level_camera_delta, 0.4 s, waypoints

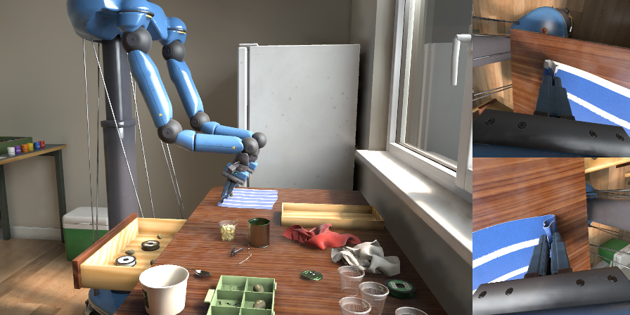R -44 422 1551, -42 90 8, -89 -43 16, 8. L 2 423 1782, -45 89 8, 87 46 -17, 2. Base. Camera 1215, 0 17 99, 100 0 0

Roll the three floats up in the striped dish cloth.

R520508497504500517499 L517507497503500516499 B500500500
